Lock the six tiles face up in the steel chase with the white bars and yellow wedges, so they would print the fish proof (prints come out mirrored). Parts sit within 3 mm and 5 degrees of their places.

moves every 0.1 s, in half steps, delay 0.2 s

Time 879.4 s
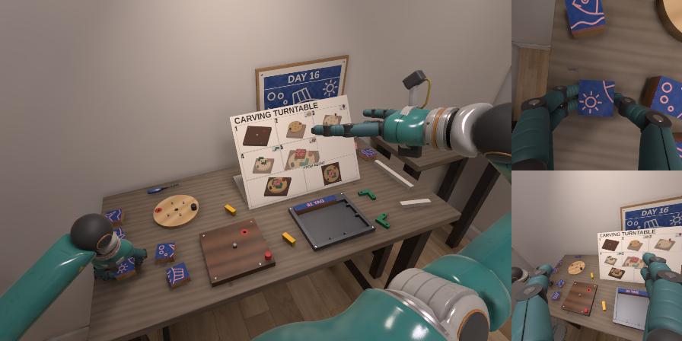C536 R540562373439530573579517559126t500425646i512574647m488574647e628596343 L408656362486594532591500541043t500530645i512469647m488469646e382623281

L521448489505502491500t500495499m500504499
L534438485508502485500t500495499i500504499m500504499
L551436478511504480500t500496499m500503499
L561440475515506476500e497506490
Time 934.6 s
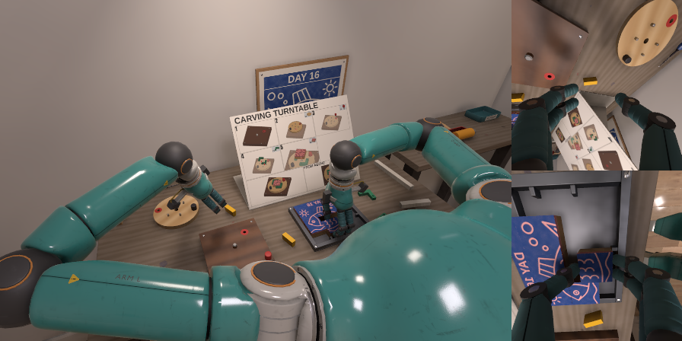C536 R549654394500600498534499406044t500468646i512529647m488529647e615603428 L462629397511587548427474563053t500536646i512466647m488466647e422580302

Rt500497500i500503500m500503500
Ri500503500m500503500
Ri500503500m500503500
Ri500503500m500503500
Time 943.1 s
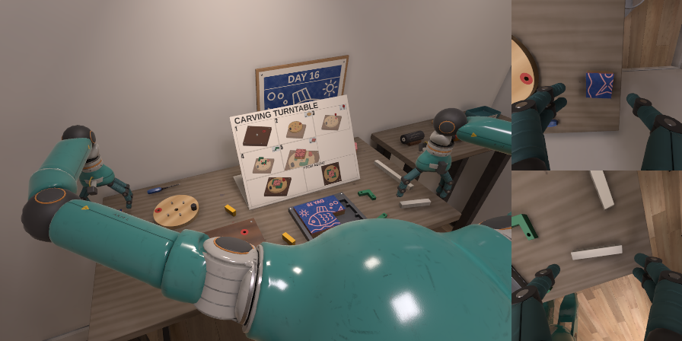C536 R621646418501600500600499501108t500437646i512562647m488562647e673592366 L381647410500600500403500475084t500550646i512449647m488450647e408586340

L500524498t500497500i500511500m500512500
L500518500t500495500i500511500m500505500
L500512500t500489500i500505500m500505500
Lt500497499i500503499
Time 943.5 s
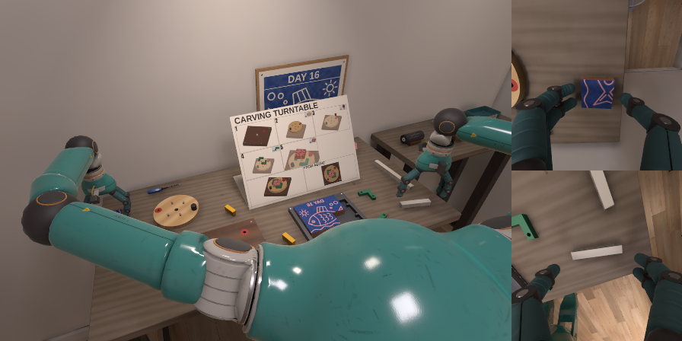C536 R621646418501600500600499501108t500437646i512562647m488562647e673592366 L381654409500600500403500474062t500542646i512463647m488465647e407588339

Lt500487497i500511497m500514497
L498500500t500498500i500501500m500501500
Lt500487498i500508499m500507499
L500498500t500478494i500514496m500514496
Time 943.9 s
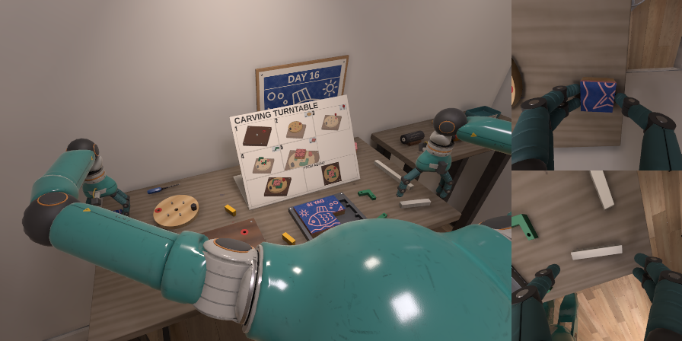C536 R621646418501600500600499501108t500437646i512562647m488562647e673592366 L381656409500600500403500474046t500534645i512471646m488471646e407588339

L502492500i500515496m500515496
L502484502t500484496i500514497m500513497
L510474501505502503500t500488497i500510498m500510498
L520464497511504506500t500491499i500508499m500508499
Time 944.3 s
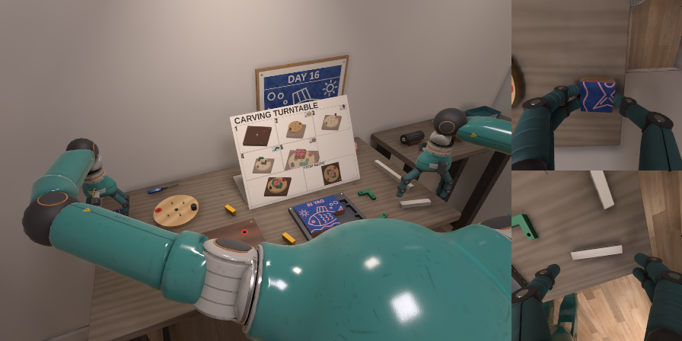C536 R621646418501600500600499501108t500437646i512562647m488562647e673592366 L381655409500600500403500474043t500531645i512471646m488471646e407588339

R500500500 L540458494520510509500t500493499i500507499m500506499
L562456493528514512500t500494499i500506499m500505499
L585462490536520513500t500495499i500504499m500504499
L603470487540524512500t500497499i500503499m500503499
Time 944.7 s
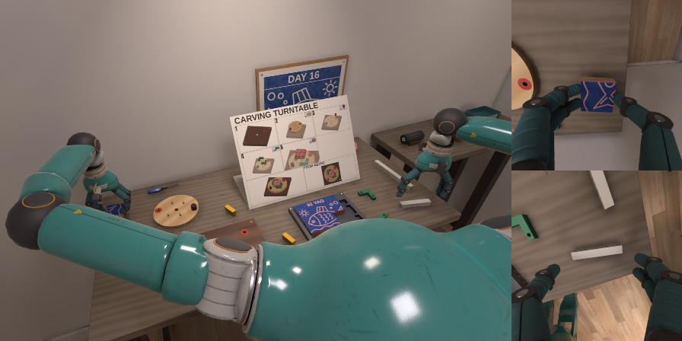C536 R621646418501600500600499501108t500437646i512562647m488562647e673592366 L385648409496600508403497478044t500532646i512471647m488471647e407582332

L617474487537528507500m500502500
L628478487533530501500t500495499i500504499m500504499e517464439
L630482489521532495500t500492499i500506499m500506499
L628484491513534492500t500489498i500508499m500508498
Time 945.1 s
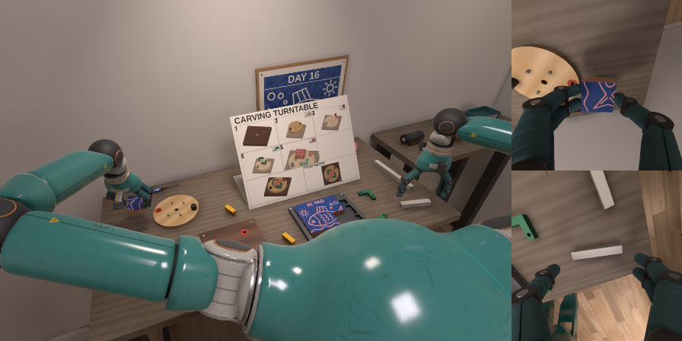C536 R621646418501600500600499501108t500437646i512562647m488562647e673592366 L406640407490593536401492493045t500533645i512471646m488471647e410568313

L626486492504534489500t500490498
L628486493500534488500t500492498i500507499m500506499
L628490493496534486500t500493499i500505499m500505499
L628494493492534489500t500495499i500504499m500504499
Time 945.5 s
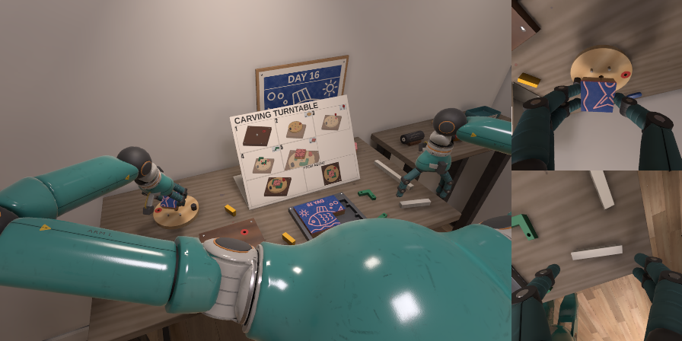C536 R621646418501600500600499501108t500437646i512562647m488562647e673592366 L434637406505588548401496516044t500532645i512471647m488471646e411566308

L628494493493534491500t500496499m500503499
L629496495493534493500i500503499
L629500495493534493500t500495499i500504499
L628502493493532495500t500492499i500506499m500505500e504552613
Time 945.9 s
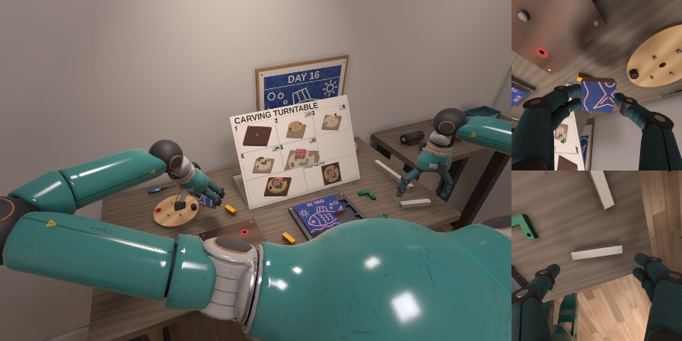C536 R621646418501600500600499501108t500437646i512562647m488562647e673592366 L463635404523589541409505540044t500533645i512471647m488471646e408571319

L628504493495532497500t500490498i500508499m500507499
L629506495497532496500
L628508493500532498500t500492499i500506499m500506499
L630510493500532500500t500494499i500505499m500504499
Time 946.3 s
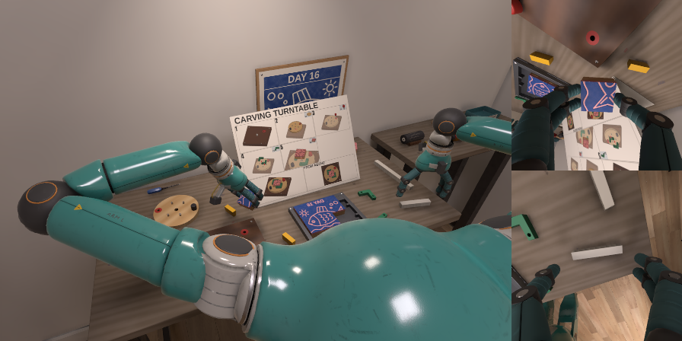C536 R621646418501600500600499501108t500437646i512562647m488562647e673592366 L491635403534589529422510561044t500532645i512471647m488471647e409583343

L630512493499532508500t500496499i500504499m500503499e598528633
L631512495498530516500i500503499
L635512494496530525500t500497499m500502499
L634514492493530533500t500495499i500504499m500503499
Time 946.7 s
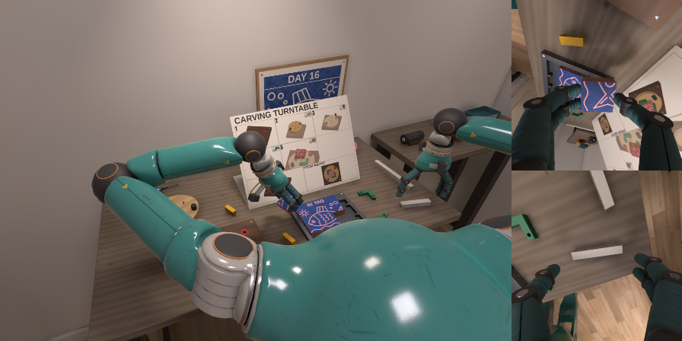C536 R621646418501600500600499501108t500437646i512562647m488562647e673592366 L519637401539590519438510578044t500533646i512471647m488471647e425593372

L622516492492528540500t500492499i500506499m500505500
L606520493492526540500t500489498i500508498m500508499
L582520494490520532500
L560518495491514524500t500492499i500507499m500506499
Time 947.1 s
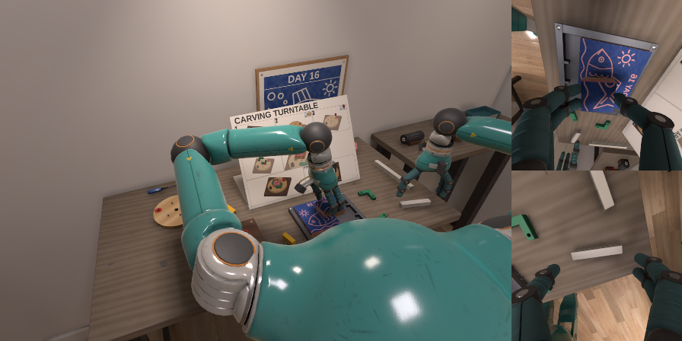C536 R621646418501600500600499501108t500437646i512562647m488562647e673592366 L547641400519598508455502589044t500533645i512471647m488471646e461591396

L534516499496508515500t500494499i500505499m500504499
L516512500499504506500t500495499i500504499m500503499
L506506499t500496499i500503499m500502499
L500502500500500500500t500497500m500502500
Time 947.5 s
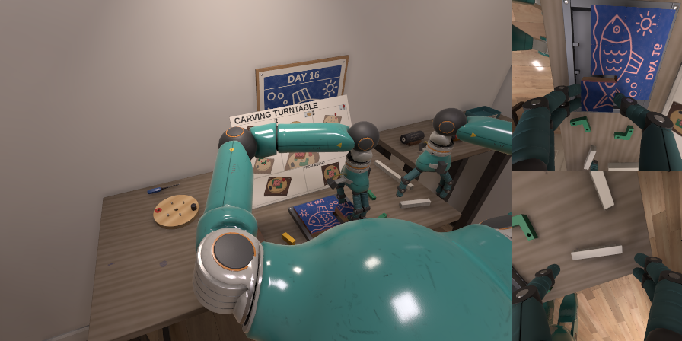C536 R621646418501600500600499501108t500437646i512562647m488562647e673592366 L560645399500600500466500594044t500532646i512471647m488471647e485590399

Lt500495499i500504499m500504499
L500500500t500493498i500506499m500506499
hold
L502508498500498498500m500505499
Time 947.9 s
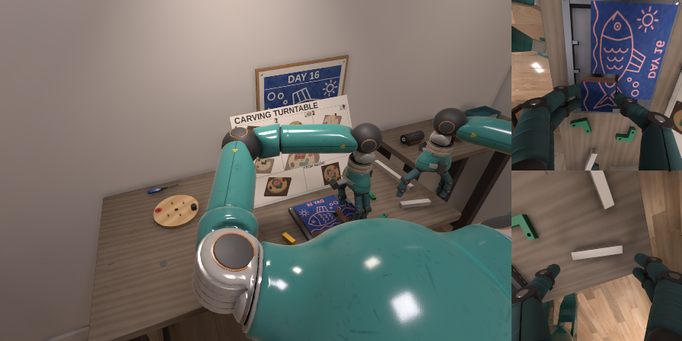C536 R621646418501600500600499501108t500437646i512562647m488562647e673592366 L560646399499600500466500594045t500533646i512471646m488471647e486590399

L503516493500496498500t500493499i500506499
L503526492t500492499i500507499m500506499
L503530492502498498500
L501526492
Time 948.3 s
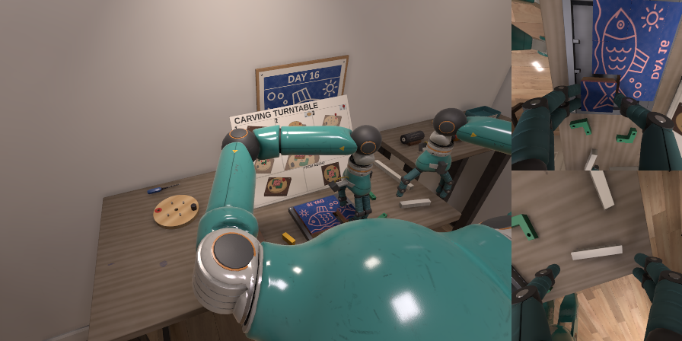C536 R621646418501600500600499501108t500437646i512562647m488562647e673592366 L561647399500600500465500594044t500532645i512471646m488471647e486591399

L499520492i500506499m500505499
L497512496t500494499i500505499m500504500e498500500
L498508498t500495499i500504499m500503500
hold
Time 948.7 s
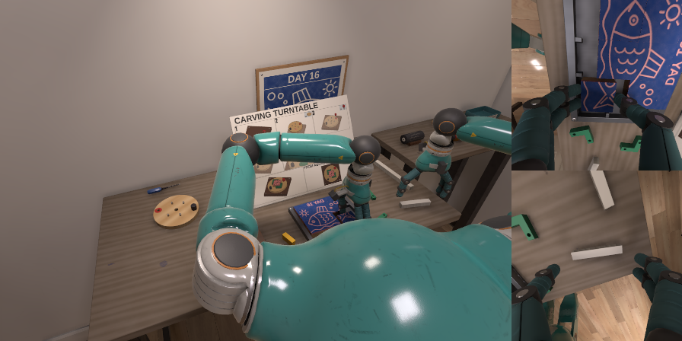C536 R621646418501600500600499501108t500437646i512562647m488562647e673592366 L561653397501600501464500593044t500532646i512471647m488471647e486594399

Lt500496499i500503499m500503499
hold
hold
Lt500498500i500502500m500502500
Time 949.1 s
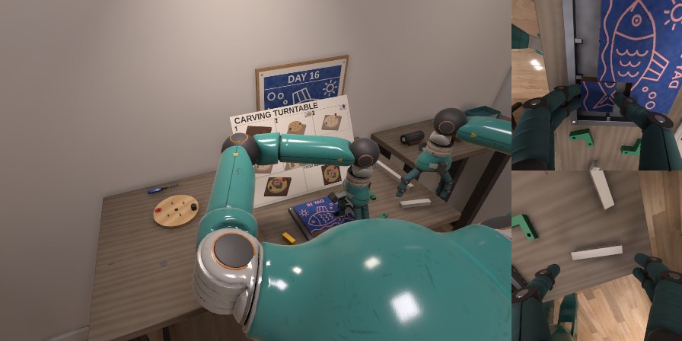C536 R621646418501600500600499501108t500437646i512562647m488562647e673592366 L561654397501600501464499593045t500533646i512471646m488471647e486594399

L500500502t500499500i500501500m500500501
Lt500501500i500499500m500499500
Lt500503500i500497500m500497500
Lt500503500i500497500m500497500
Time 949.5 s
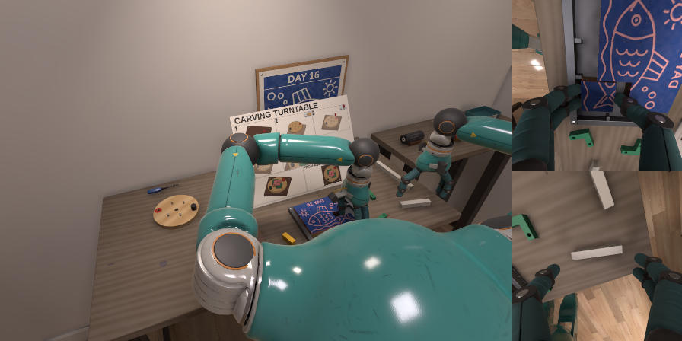C536 R621646418501600500600499501108t500437646i512562647m488562647e673592366 L561654397501600501464500593046t500533646i512471647m488470647e486594399

Lm500497500
Lt500500499i500498500m500497500
Lt500499500i500497500m500497500
Lm500497500
L500500500m500496500
L500500500502500502500i500497500
L500498498509500505500
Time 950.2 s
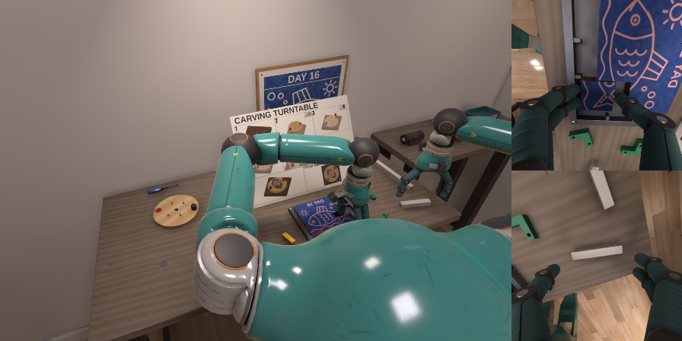C536 R621646418501600500600499501108t500437646i512562647m488562647e673592366 L561654397501600501464500593050t500535646i512468646m488468647e486594399

L501494496519500507500
L501492494528500510500
L500494498528498510500
L497496508519498507500i500500501
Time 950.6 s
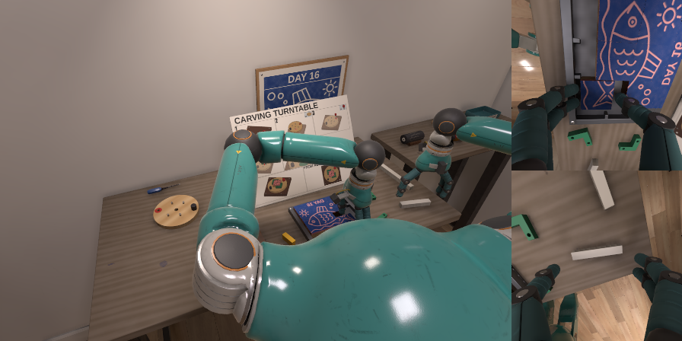C536 R621646418501600500600499501108t500437646i512562647m488562647e673592366 L561653397497599511464489593052t500535646i512466646m488466647e488592399

L492498517511500504500
L489500524i500501500
L491502522
L494502515
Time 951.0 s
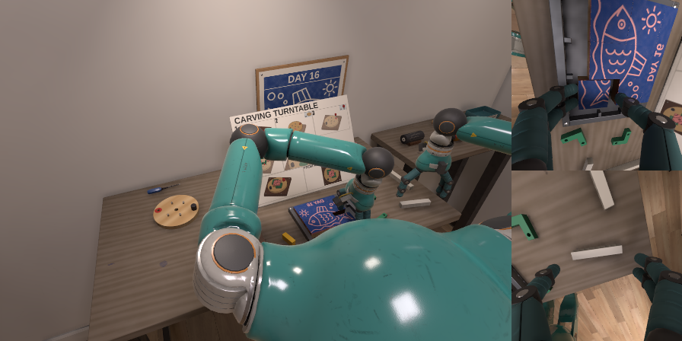C536 R621646418501600500600499501108t500437646i512562647m488562647e673592366 L560652399492597523465475590053t500535646i512466647m488465647e491588399

L497500508
L500498502
L502496498m500501500
L501490496
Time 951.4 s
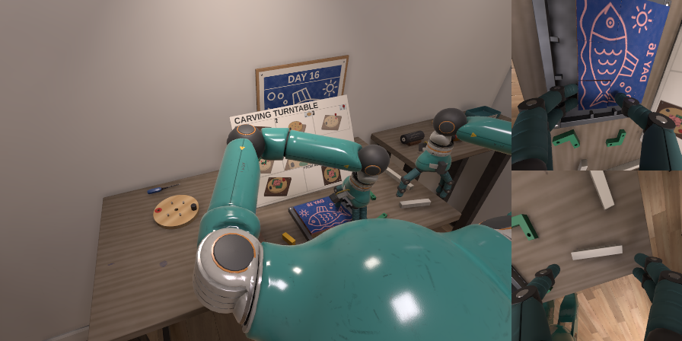C536 R621646418501600500600499501108t500437646i512562647m488562647e673592366 L559652402492597523465476590053t500535646i512466647m488464647e490588399

L501484496
L499482496
L500486498
hold
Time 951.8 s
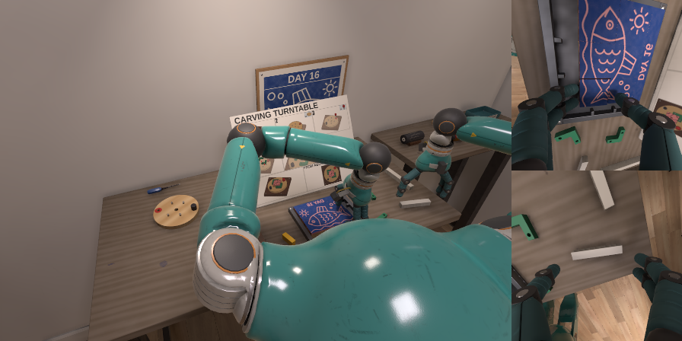C536 R621646418501600500600499501108t500437646i512562647m488562647e673592366 L559650401492597523465476590053t500535646i512466646m488465647e490587399

hold
hold
R500508502
R503518504500502500500
R503524504
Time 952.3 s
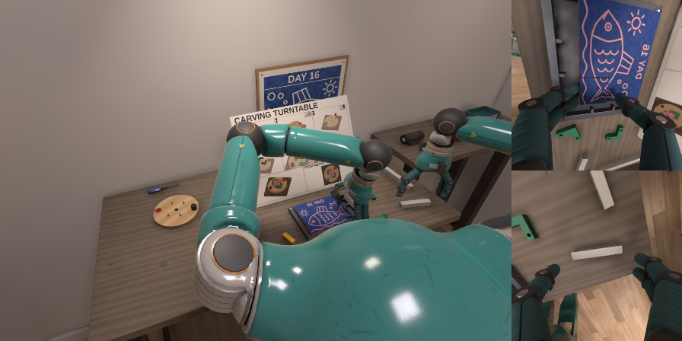C536 R621646418501600500600499501108t500437646i512562647m488562647e673592366 L559648401492597523465475590053t500535646i512466646m488465647e490586399

R502526502498502500500
R500528502
R500528500
R498524500
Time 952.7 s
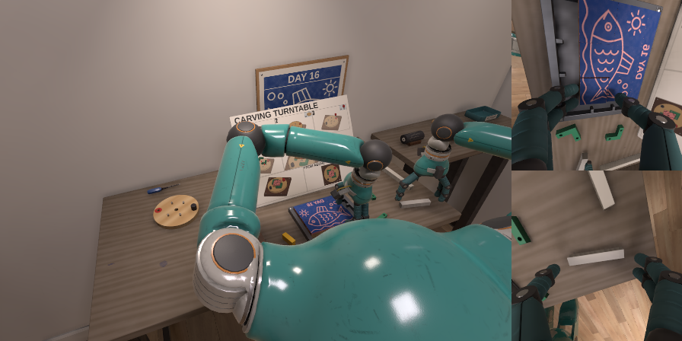C536 R621652418501600499600499500108t500437646i512562647m488562647e673593366 L559648401492597523465476590053t500535646i512466646m488465647e490586399

R500518500
R500514500
R500510500
hold
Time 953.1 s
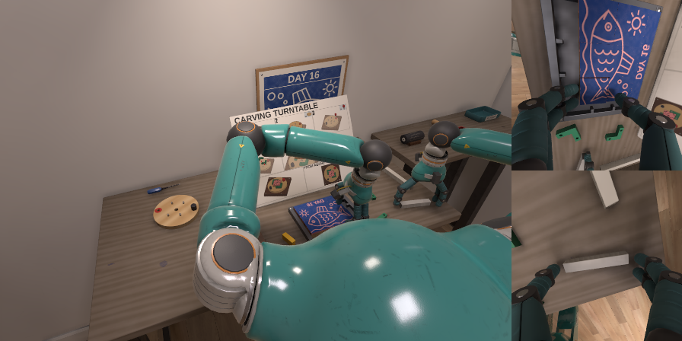C536 R621656418501600499600499500108t500437646i512562647m488562647e673596366 L559649401492597523465476590053t500535646i512466646m488465647e490586399

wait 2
Rt500506500i500496500m500496500
hold
Ri500495500m500496500
Ri500495500m500495500
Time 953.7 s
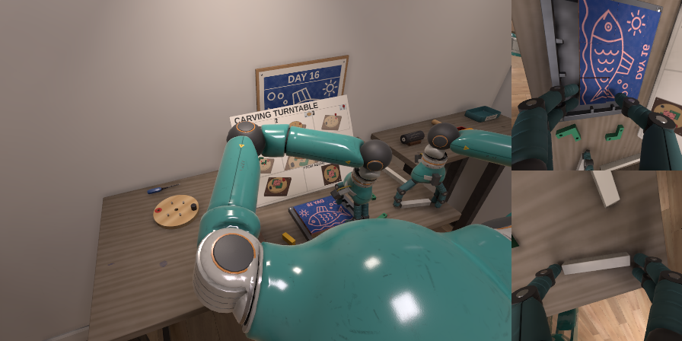C536 R621657418501600499600499500103t500440646i512560647m488560647e673596366 L559649401492597523465476590053t500535646i512466646m488465647e490586399

hold
Rt500502500m500497500
Rt500502500
Rt500505500i500495500m500495500
Rt500518500i500484500m500485500
Rt500530498i500475499m500477499
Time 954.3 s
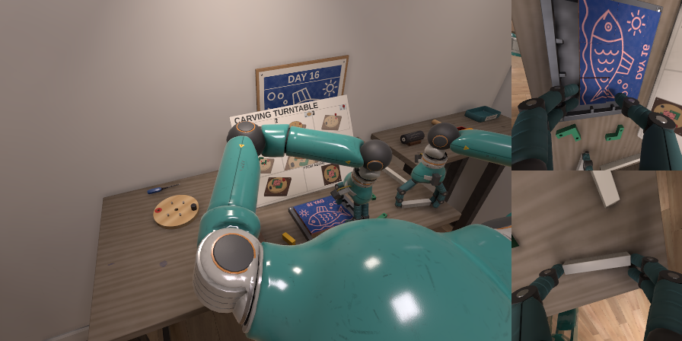C536 R621657418501600499600499500093t500444646i512555647m488554647e673596366 L559649401492597523465476590053t500535646i512466646m488465647e490586399

R500496500t500522499i500480500m500485500 L498496500500502498500
R500490500t500515499i500480500m500495500 L490492499499502496500
R496480501502498502500t500507500i500482501m500504501 L476484500498506488500
R492470499505494503500t500504500i500485501m500508500 L458476500499510478500
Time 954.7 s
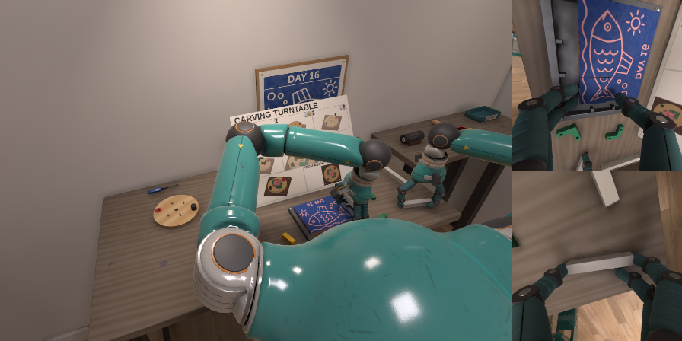C536 R621657418501600499600499500078t500450646i512557646m488534646e673596366 L558648401493597523465476591053t500535646i512466646m488465647e489586399

R485462496511484508500t500503500i500487501m500508500 L434466502500514470500
R475458494518474514500t500502500i500489501m500507500 L413460501499520464500
R462462489525464517500t500502500i500491500m500505500 L399456499501524464500e313510440
R450468489533452519500t500502500i500492500m500504500 L389456500503524465500e317508412
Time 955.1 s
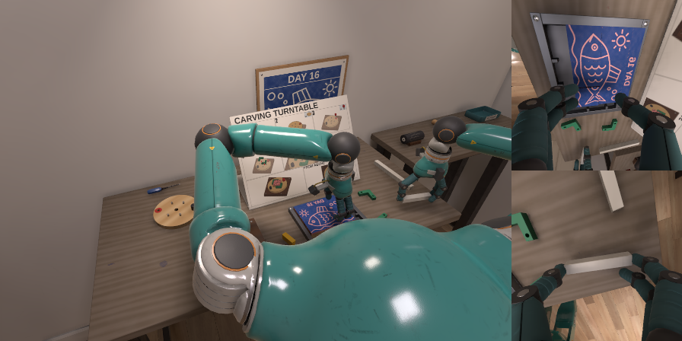C536 R619650418496600506600504508084t500447646i512555646m488542647e674593364 L548642401513597523469482594053t500535646i512466646m488465647e471586397

R442476488537442519500t500502500i500493500m500503500 L383460501504524475500e339498392
R433482487537434515500 L381464501508522487500
R427486486534430509500i500495501m500502500 L383468501512520498500
R424488489528426500500e494520527 L383474501514520510500
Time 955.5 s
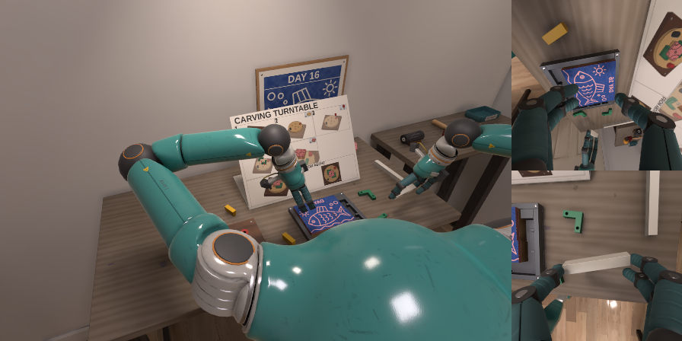C536 R607643416478594524588509547088t500444645i512553646m488547647e677584355 L524633401538590521483484597053t500535646i512466646m488465647e433588379

R420492490521426489500 L381480501515518518500
R420494492513426480500t500502501i500495500 L383486503515518520500
R420500493506428471500m500501500 L389494502515518518500
R422502495500430462500 L401500500512516514500
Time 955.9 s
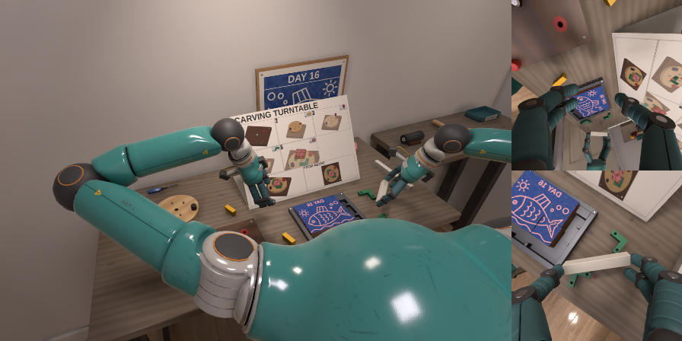C536 R590641414466591525550495587089t500445645i512554647m488548647e675588361 L499627401534590526499473596053t500535646i512466646m488465647e414583355

R428506494494434458500t500503500i500496500 L419506500510512511500
R439512495490442459500 L439508501507510507500
R451516495489454465500 L462510500505506505500
R463516497490468473500e423492552 L482510501
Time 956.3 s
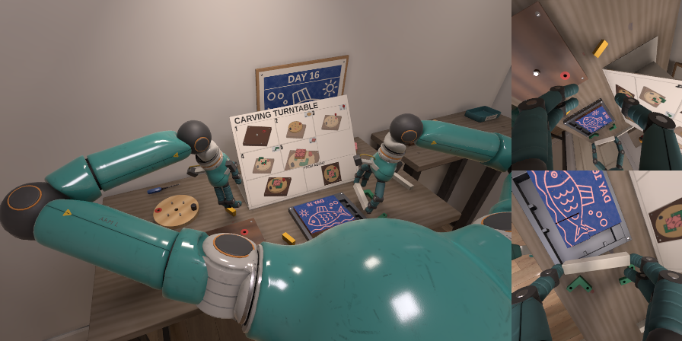C536 R573642412483598509498491600090t500444646i512553646m488548647e657601388 L479628401528591530512466593053t500535646i512466646m488465647e408577334

R477516497493480483500e450482530 L494508501
R490512499497490492500e479484511
R496508499498496498500e494490503
hold
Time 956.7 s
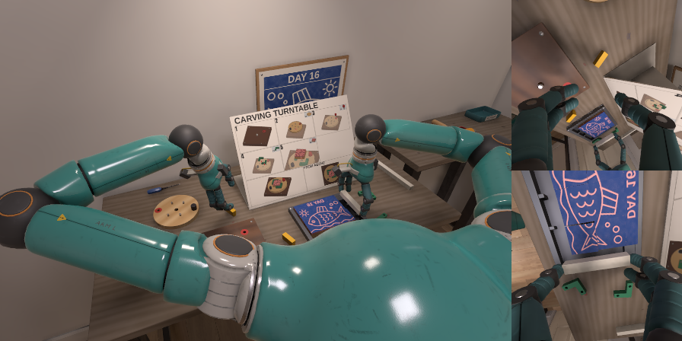C536 R567646411500600501476499597090t500444645i512553646m488549647e639601400 L475629401527591531514465592053t500535646i512466646m488465647e408576328

R500502500500500500500 L500502500500502500500
L500500500
hold
R500504502
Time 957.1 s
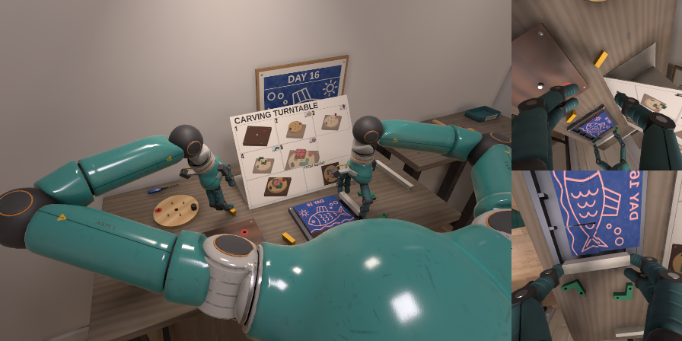C536 R566647411500600500475500597090t500444645i512553646m488549647e639600400 L475630401527591531515464592053t500535646i512466646m488465647e408576328

R503514504500504500500
R503524506502504500500
R503530506506504501500
R500530502508502503500
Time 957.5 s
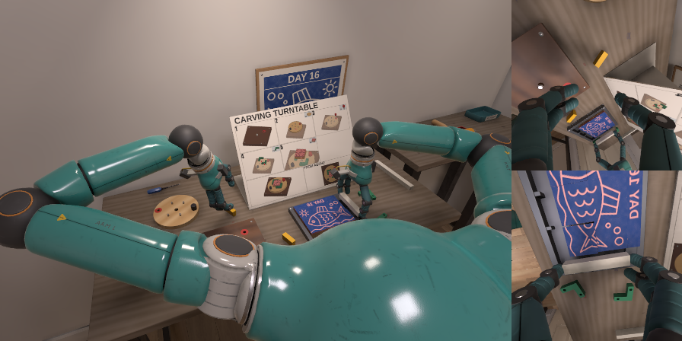C536 R567649412500600500476500597090t500444645i512553646m488549647e639600400 L475629401527591531515464592053t500535646i512466646m488465647e408576328

R496524499508502503500
R496518499507502503500
R496510501505502503500
R498504500502500502500
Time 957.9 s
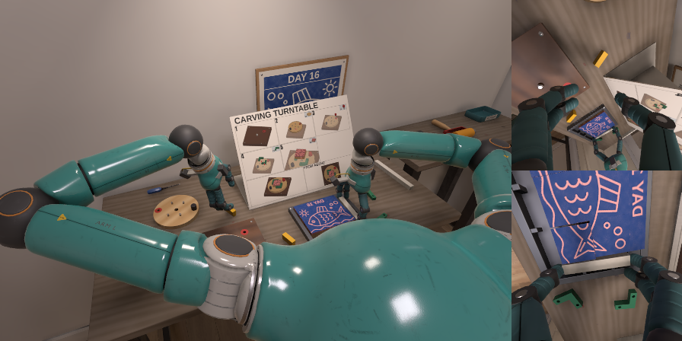C536 R567654412499600506478494597090t500444645i512553646m488549647e640603399 L475629401527591531515464592053t500535646i512466646m488465647e408576328

hold
R500502500
R500502500500500500500
hold
Rt500501500i500498500
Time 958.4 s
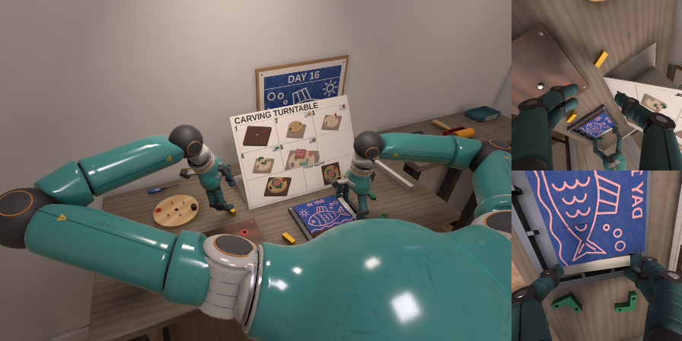C536 R566655412498600508478492597090t500444645i512553646m488549647e640604399 L475629401527591531515464592053t500535646i512466646m488465647e408576328

Rt500499500i500500501
Rt500498500i500502500m500502500
Rt500497500i500503500m500503500
Rt500496500i500504500m500505500
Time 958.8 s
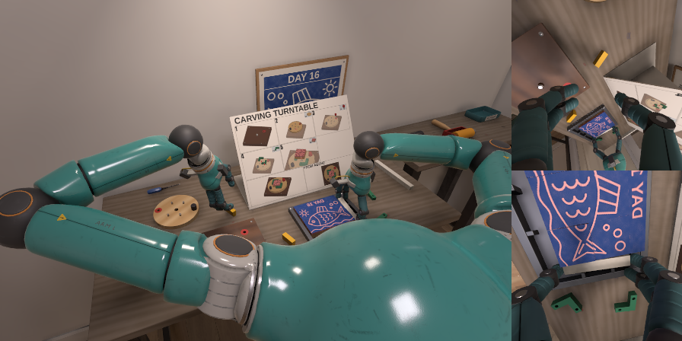C536 R566655412498600508478492597091t500443645i512554647m488549647e640604399 L475629401527591531515464592053t500535646i512466646m488465647e408576328

Rt500496500i500505500m500510500
Rt500498500i500503500m500511500
Rt500501500
Rt500501500m500502500
